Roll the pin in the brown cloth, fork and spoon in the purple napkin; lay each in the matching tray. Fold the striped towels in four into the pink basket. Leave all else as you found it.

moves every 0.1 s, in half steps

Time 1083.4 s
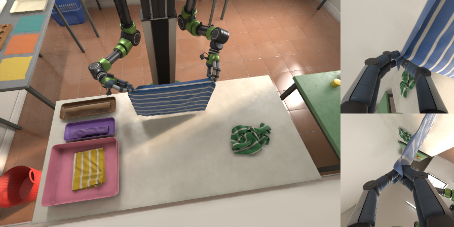C564 R446679373593523472511556582000t500495645i512503648m488501647e434681481 L558679391495521402463590521000t500506646i512497646m488495648e527678514

hold
hold
hold
R501504496 L502504498
R502508490502500500500 L503508492502500498500
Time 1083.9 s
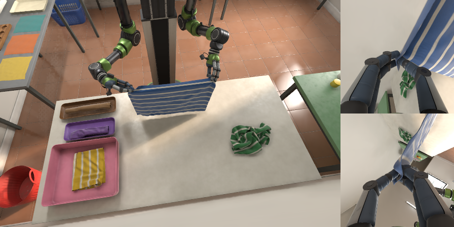C564 R446680373593523472511556582000t500495645i512503648m488501647e434681480 L558680391495521402463590521000t500506646i512497646m488495648e527678514

R503516480 L503516482503498496500
R504522474502502500500 L504522474505498495500
R507528469 L505528468505498495500
R507530465500502502500 L506528464505498493500
R506530462499502504500 L506528462505498493500
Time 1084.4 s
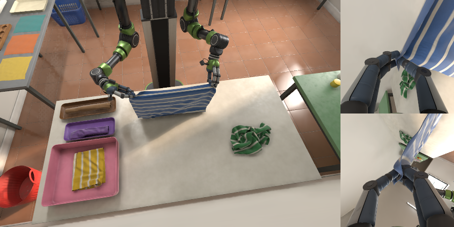C564 R447685366593523472511556582000t500495645i512503648m488501647e432681477 L559685384497524403466591523000t500506646i512497646m488495648e530679510

R506530462 L506528462505498493500
R506530462502502502500 L506530462505498493500
R506528462502502502500 L506530464507498493500
R506528464 L506530464507500493500
R504528462500502502500 L508528463507500493500
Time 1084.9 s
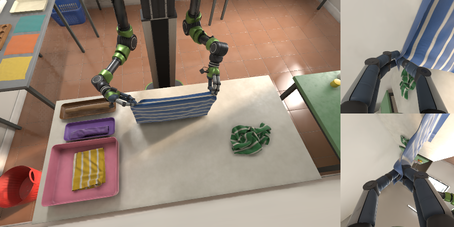C564 R448692358592525471511555583000t500495645i512503648m488501647e429681470 L560692376500528404471592527000t500506646i512497646m488495648e535680503

R506530462502502502500 L508528463507500493500
R506530462 L508528463507498491500
R506530462502502502500 L506530462507498491500
R504528462499502504500 L506528460507498493500
R506528462 L506528460507500493500
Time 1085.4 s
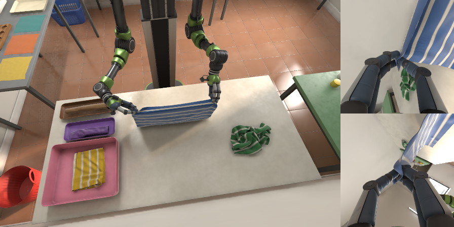C564 R450698349592527470511555583000t500495645i512503648m488501647e427681463 L561698367502533406475592532000t500506646i512497646m488495648e538681496

R506528462499502504500 L506528462507500493500
R506528460 L506528462505500493500
R506528460501502504500 L508528463505500495500
R506528462501500504500 L508528461505500495500
R506528462499500504500 L508528463507500495500
